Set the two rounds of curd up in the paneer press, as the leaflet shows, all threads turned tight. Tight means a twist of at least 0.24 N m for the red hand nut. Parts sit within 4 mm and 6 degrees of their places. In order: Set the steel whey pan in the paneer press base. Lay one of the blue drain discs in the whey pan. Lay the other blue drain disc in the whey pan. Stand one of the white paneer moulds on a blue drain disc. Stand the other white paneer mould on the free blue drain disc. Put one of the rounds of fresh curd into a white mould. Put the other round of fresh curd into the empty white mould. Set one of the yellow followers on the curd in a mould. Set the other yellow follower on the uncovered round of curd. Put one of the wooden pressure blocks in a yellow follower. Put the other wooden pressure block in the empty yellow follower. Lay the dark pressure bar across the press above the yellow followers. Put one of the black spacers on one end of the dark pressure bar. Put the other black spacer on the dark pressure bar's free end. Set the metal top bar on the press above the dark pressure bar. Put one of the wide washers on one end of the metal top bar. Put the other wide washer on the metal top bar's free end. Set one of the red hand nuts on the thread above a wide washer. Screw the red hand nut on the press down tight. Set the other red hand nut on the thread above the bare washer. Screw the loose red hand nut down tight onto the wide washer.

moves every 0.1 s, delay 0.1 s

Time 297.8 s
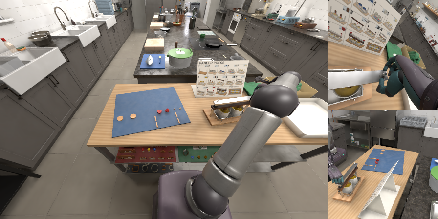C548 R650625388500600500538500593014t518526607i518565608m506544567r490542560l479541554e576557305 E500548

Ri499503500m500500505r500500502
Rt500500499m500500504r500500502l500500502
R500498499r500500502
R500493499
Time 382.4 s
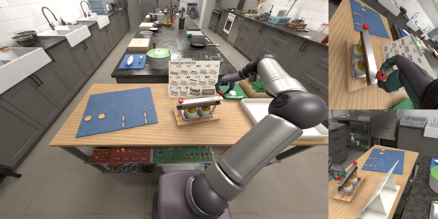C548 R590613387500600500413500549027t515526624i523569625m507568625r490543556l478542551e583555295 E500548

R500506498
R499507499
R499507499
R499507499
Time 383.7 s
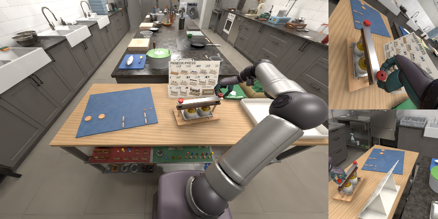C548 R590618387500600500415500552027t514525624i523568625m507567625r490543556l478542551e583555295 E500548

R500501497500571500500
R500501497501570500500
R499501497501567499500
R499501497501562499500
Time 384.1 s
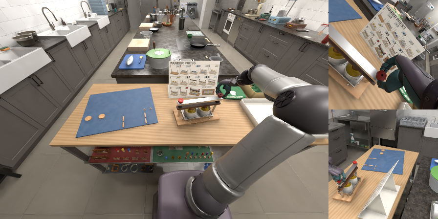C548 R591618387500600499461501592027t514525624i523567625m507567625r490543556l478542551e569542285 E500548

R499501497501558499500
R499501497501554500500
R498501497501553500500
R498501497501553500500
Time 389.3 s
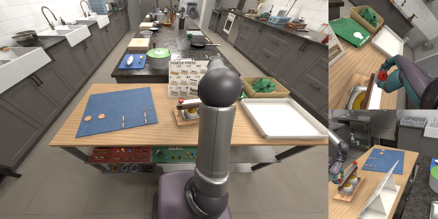C548 R591619387499600501600501500027t517525624i524566625m506568625r490541557l479540552e532545306 E500548

R497498497499535500500t500500499i500501500m500501500r500499500l500499500
R497498497499500500500t500498500i500503500m500503500r500499501
R498498498499468500500t500496500i500504500m500504500
R499499498499444500500t499493501i500508500m500506500r500500502l501500502
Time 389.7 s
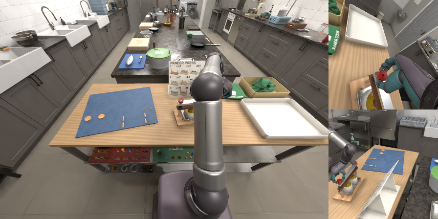C548 R590619386500600501584500445031t517524624i524568625m507570626r490540557l478540552e532554317 E500548

R499500499499431500500t499496501i499507500l501500505
R499500499500426500500t498498500i499504500m500502499r500501504
R499500499500425500500r500500504
R498499499501429499500l500500502
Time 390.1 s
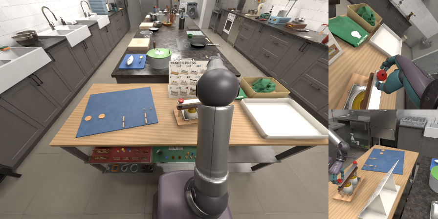C548 R591619386499600499600501506043t516518625i524576625m507576626r490541560l479539556e532543302 E500548

R498499499501435499500r500500502l500500502
R499498500502441499500r500500502
R500498500502444499500r500500502l500500501
R501497499502446499500r500500502l500500501
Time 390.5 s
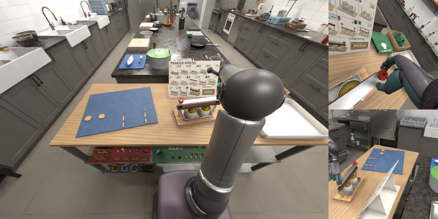C548 R590619386498600498576502565042t515518624i523576625m507575625r490541564l479539558e541536289 E500548

R501497499502447499500
R501497499502445499500
R501497500502441500500e557513495
R501497500502436500500
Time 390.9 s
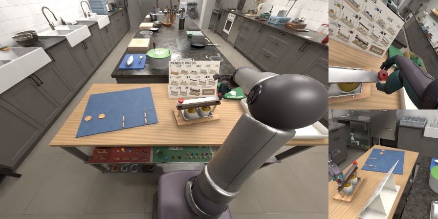C548 R590619386500600498520502598042t515518624i523576625m507575625r490541566l478539559e554537284 E500548

R501497500503431501500t500501500i500499500
R501497500503428501500t500504500i500495500m500496500
R501497499502426502500
R501498499502439501500t500504500i500495500m500496500
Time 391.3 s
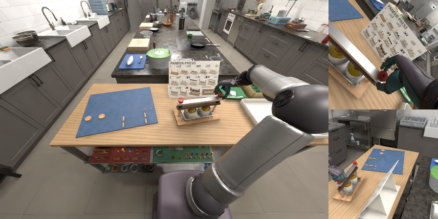C548 R590619387501600498460502592041t515519624i523575625m507575625r490541566l478539559e573544287 E500548

R501499498501461501500t500499500i500495500m500496500
Ri500495500m500496500
R500499498i500495500m500496500
Ri500500499m500499500
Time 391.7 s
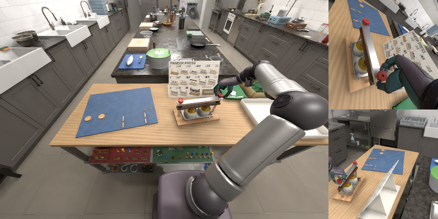C548 R590619386500600500415500552033t515521624i523569626m507569625r490541566l478539559e583554294 E500548

Rt500507499i500497499m500498499
Rt501514498i499494498m500495498r500500497l500500498
R500499499501510500500t501517496i499491498m499493497l501500497
R499498499501531500500t501514497r500500497
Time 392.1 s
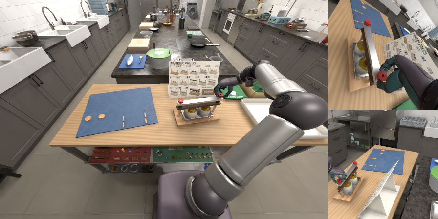C548 R590619386500600500413500549029t515524624i524567625m507568625r490541565l478540559e584555295 E500548

R499498499501552500500t501515497i499490498m500492498r500500497l501501498
R500498499500566500500m500492498l501500498
R500497499501570500500r500500497l500500498
R501497498501568500500l500500498
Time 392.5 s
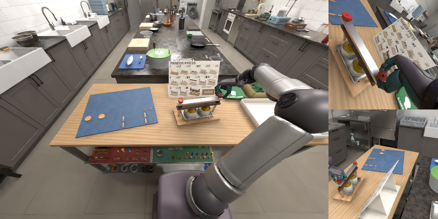C548 R590619387500600499442501582027t515524624i524565625m506567625r490541561l479540556e576546287 E500548

R501498498501564500500t502516496i498492498r500501497l500500498
R501498498501559500500
R500497498501555499500r500501498l500501498
R500498498501553499500
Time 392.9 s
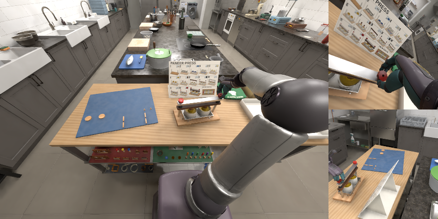C548 R590619387499600499511501599027t514525624i524566626m506568625r490541558l479540553e558537283 E500548

R500498498501552499500
R500497498500552499500t502514496i499490497m500491497r499501499l500501499
R500497498500555499500
R500497498499562499500
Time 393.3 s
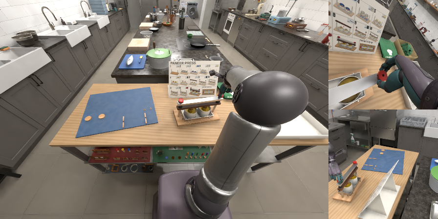C548 R590619386498600500563501578027t515525624i524567626m506568625r490542557l478541552e544536286 E500548

R500497498499568498500
R500497498499572498500
R499497498499574498500
R499497498499574499500
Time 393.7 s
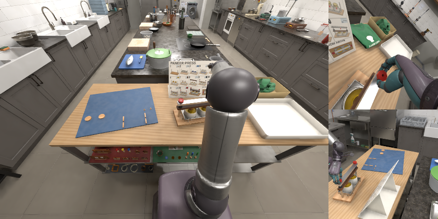C548 R591619386498600501598502518027t516525624i524566626m507568625r490542556l478542551e534541299 E500548

R498497499499566499500t501509498i499494498m499495498
R498498499499545500500t500502500i500499500m500499500
R498498499499515500500t500499500i500502500m500502500e505512514
R499498498499479500500t500496500i500504500m500504500
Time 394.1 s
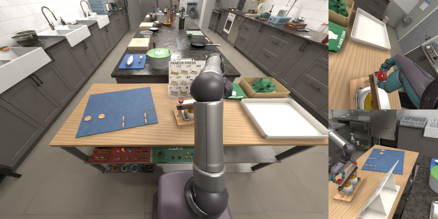C548 R591619386500600501585500448028t516524624i525566626m506568625r490542556l478542551e531554316 E500548

R499498498500452500500t500493500i500509500m500506500r500499501l500499501
R499499498500435500500i499508500m500506500r500497503l500500503
R499500499500428500500t500498500i499504500m500503500r500499506l501498505
R499501499500426499500r500500505l500499503
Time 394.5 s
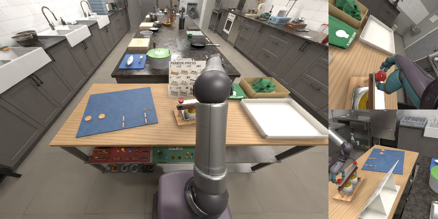C548 R591618386499600500598501480042t515518624i525575626m507575626r490541557l478541552e532547308 E500548

R499500499501427499500r500500503l501498503
R499499499501433499500r500500502l501499503
R499499499502439499500r500500502
R500498499502444499500r500500502
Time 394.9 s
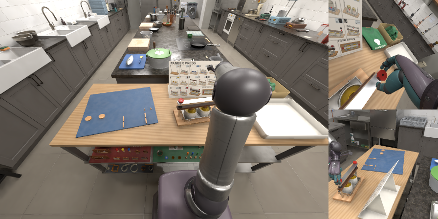C548 R590619386498600499583502555042t516518624i524576626m507575626r490540563l479539557e538537291 E500548

R501498499502447499500r500500502l500500502
R502498499502448499500r500500502l500500501
R501498499502446499500
R501498500502443500500
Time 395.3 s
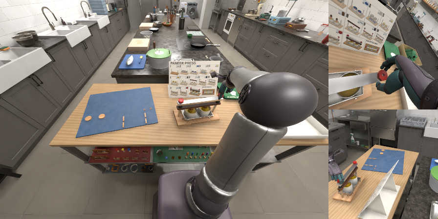C548 R590619386499600498538502592042t516518624i524576626m507575626r490540566l479539559e550536284 E500548

R501498500502439500500
R501497500502434501500
R501497499502430501500t499504501i500494500m500494500
R501498499502427502500
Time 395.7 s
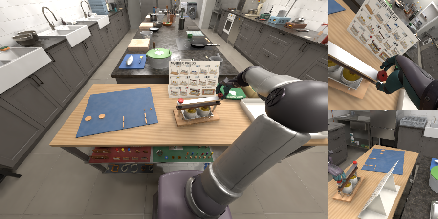C548 R590619387501600498475502597042t516518624i524576626m507575626r490540566l479539559e566540285 E500548

R501499498502432502500t500505500i500494500m500494500
R501500498501452502500t500501500i500494500m500494500
R501500498501481501500i500494500m500494500
R500500498500516500500t500503499i500498499m500499499
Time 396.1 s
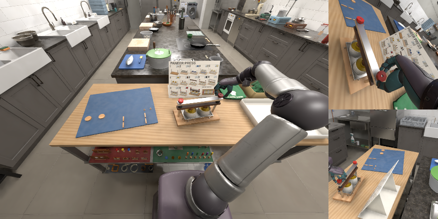C548 R590618387501600500421500561032t515522625i524569626m507569626r490540566l479539559e581552294 E500548

R500500498500545500500t500510498i499496499m500497498r500500499l500500499
R500500498500563500500t501517496i499494498m499494497r500500497l501500497
R500499498500570500500t502519496i499491498m499491497
R500499498501569500500t503517496r500500497l501501497
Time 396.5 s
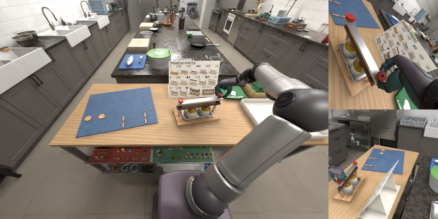C548 R590619387500600500438501579028t514524624i524567626m506568625r490540565l479539558e576546288 E500548

R500499498501566500500t503517496i498491498m500490497r500500497
R500499498501562500500r500500497l500500498
R500499498501557500500r500500497l500500498
R500499498501554500500
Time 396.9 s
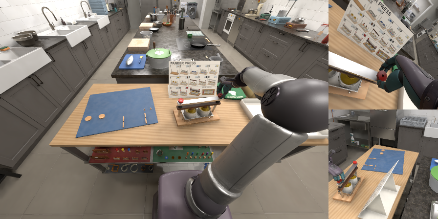C548 R590619387500600499498501600027t514525624i524567626m506568625r490540561l479540555e558537283 E500548

R500499498501553499500i499490497r500501497l500501498
R499499498501553499500
R499499498501555499500
R500499499500560499500r500501499l500501499e467512532
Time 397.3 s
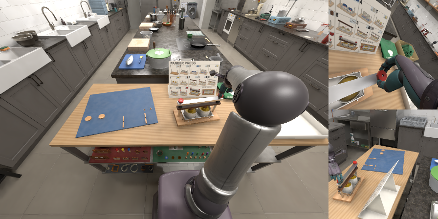C548 R590619386499600499561501580027t515526624i524567626m506568626r490541558l479540553e544536286 E500548

R500499499500567499500
R500499499499572498500
R499499499499574498500r499501499l500501499
R499499499499575498500
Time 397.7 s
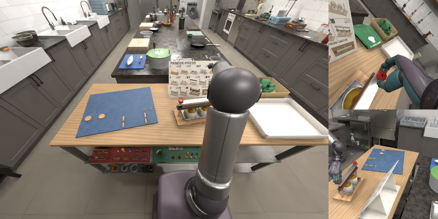C548 R591618387498600500597502523027t515525624i524567626m506568626r490542557l478541552e534540298 E500548

R499499499500569499500t501512497i499493498m500493497r500501499
R498499499500550499500t500504499i500498499m500498499r501500500l500499500
R498499499500523500500t500499500i500502500m500501500r501499501l500499501
R499499499499487500500t501497500i500504500m500503500r500499501
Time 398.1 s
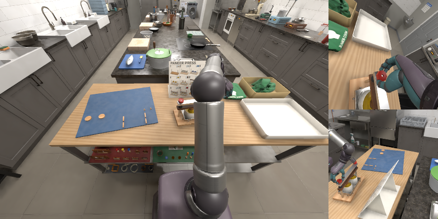C548 R591618386500600501587500450028t515525624i525567625m506568625r490542556l478542551e531553316 E500548

R500499498499457500500t501495500i499506500m500505500
R500499498500438500500t500493500i499507500m500507500r500498503l500500503
R499500498500429500500t500496500i499505500m500504500r500499506l501498505
R499500499500426500500i500502500l501499503
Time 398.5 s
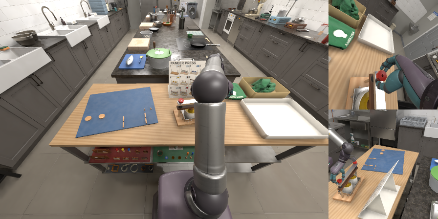C548 R591618386500600500597500477039t515520624i524574626m506574626r490541558l478541552e531548309 E500548

R499500499501427499500r500500503l500500502
R499499499501432499500i500499500r500500502l500500502
R499499499502439499500r500500502
R500498499502444499500r500500502l500500502
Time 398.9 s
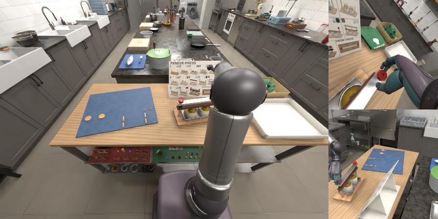C548 R590619386499600499585502552043t515518624i524576626m506576626r490540563l478540557e537538292 E500548

R501498499502447499500r500500502
R502498499502448499500l501499502
R502497499502447500500
R502497500502444500500e555510492
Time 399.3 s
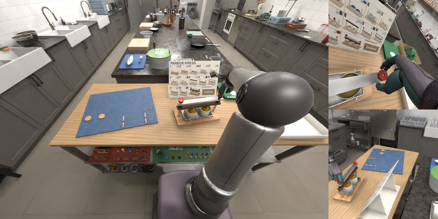C548 R590619386500600498541502591043t515518624i524575626m506576626r490540566l478540559e548536285 E500548

R501497500502440501500
R501497500502435501500
R501497499502430501500t500505500i500495500m500494500
R501497499502427502500
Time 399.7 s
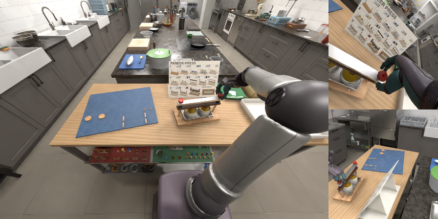C548 R590619386501600498479502598043t515518624i524575626m506576626r490540566l479539560e565540284 E500548

R502498499502430502500t500505500i500494500m500494500
R502499498501448502500t499500500i500494500m500494500
Rt499499500i500494500m500494500
Rt500501500i500499500m500499500
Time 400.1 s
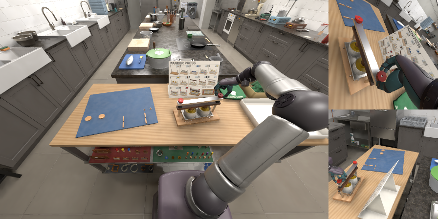C548 R590618387501600500418500558032t516522625i524568626m506568626r490540566l479539560e582552293 E500548

Rt500508499i499496499m500497498r500500499l500500499
Rt501515497i499494498m500494497r500500497l500500497
Rt501517496i499491497m499491496
R500499499500503500500r500500497l501500497
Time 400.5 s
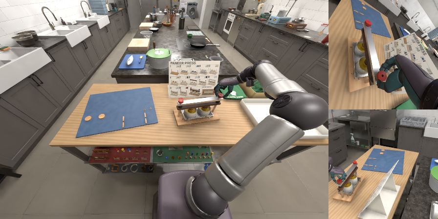C548 R590619386500600500413500549028t515524624i524567626m506568626r491540565l479539559e584555295 E500548

R500499499500522500500t501516496i499490497m500489496r500500497
R500499499500544500500m500490497l501501498
R500499499500562500500i498491498r500500497l500500498
R500499498500570500500l500500498
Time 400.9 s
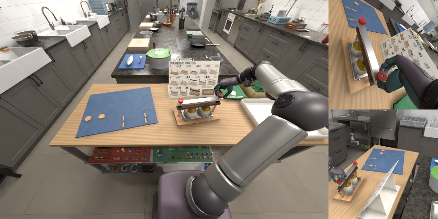C548 R590619386500600500423500564027t515524624i525566625m506567625r491540561l479539555e581551291 E500548

R500499498501570500500r499500497l500500498
R501500498501567499500
R501500498501562499500
R500499498501557499500r500501499l500501499
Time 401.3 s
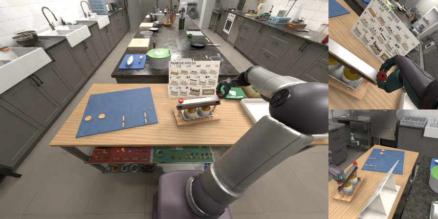C548 R590619387500600499478501598027t514524624i524566625m506567625r490540558l479540553e564539283 E500548

R500499498501554500500
R500499498501552500500
R500499498500552500500t502516496r500501499l500501499
R500499498500554499500
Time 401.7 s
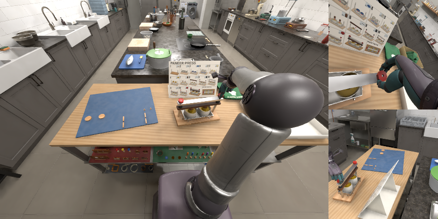C548 R590619387499600500546501589027t515525624i524566625m506567626r490540557l478541552e548536285 E500548

R500499498499559499500
R500499498499566498500r500502499
R499499498499571498500
R499499498499574498500
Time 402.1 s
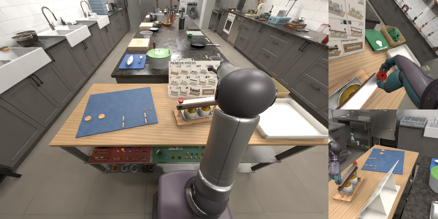C548 R591619387498600500589502545027t516525624i524566626m506567626r490542556l478542551e537538293 E500548

R499499498499574498500
R499499498499572499500t500513497i499492498m500492497
R498499498499554499500t500505499i500497499m500497499
R498499499499529500500t500499500i500501500m500501500
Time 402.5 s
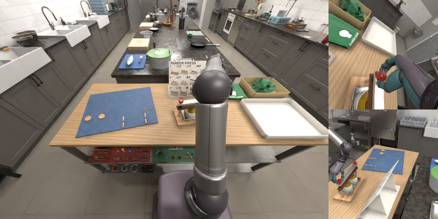C548 R591619386500600501594501466027t516524624i524566626m506567626r490543556l478542551e531550312 E500548

R498499499499493500500t500497500i500503500m500503500
R499499499500462500500t500495500i499505500m500504500e499473467
R499499498500440500500t500493500i499509500m500508500r500499502l501498502
R499500498500430500500t500497500i500507500m500506500r500498506l501498506
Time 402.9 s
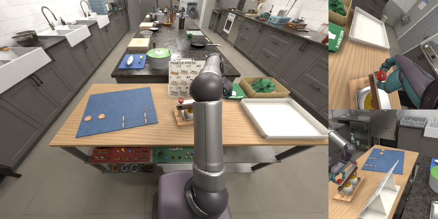C548 R591619386500600500590500456034t515521624i524570626m506570626r490543556l478542551e531552314 E500548

R499500499500426500500i500503500r500499504l500500504
R499500499500426499500m500500499r500499503l500499503
R499499499501431499500i500499500r500500502l500500502
R499498499502437499500
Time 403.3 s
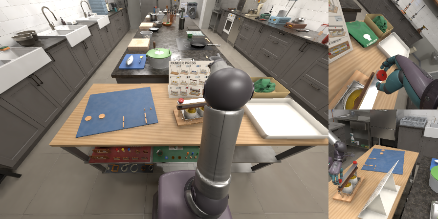C548 R591619386499600499595502531043t515518624i524576626m506576625r490541561l478540556e535540297 E500548

R500498499502442499500r500500502l500500502
R501498499502446499500r500500502
R502498499502447499500
R502497499502447500500r499500502l501500501
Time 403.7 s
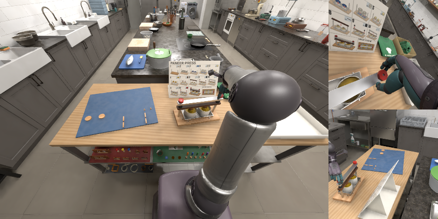C548 R590619386499600498556502583042t515518624i524575626m506576625r490541564l478539558e545536286 E500548

R502497500502444500500
R501496500502441500500
R501497500502436501500r500499501
R501497500502431501500t500503500i500496499m500497500
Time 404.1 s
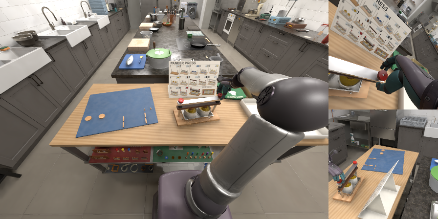C548 R590619386501600498500502600042t515518624i524575626m506576625r490541565l479539559e560538284 E500548

R501497499502428502500t500505500i500494499m500496500
R501498499502427502500i500495500m500496500
R502499498502444502500t499500500i500496500m500496500
R502499498501467501500t499499500i500496500m500496500
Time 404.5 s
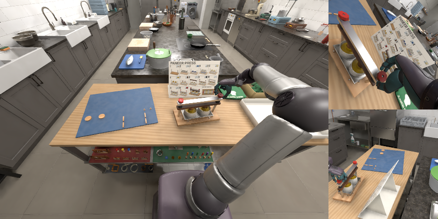C548 R590619387501600499438502579036t516521624i524571625m506572625r490540566l479539559e578548290 E500548

R501499498500503501500i500496500m500496500
R499499498500535500500t500499500i500501500m500496500
R499499498500557500500m500496500
R500499498500568500500t501506499i499497499m500498499
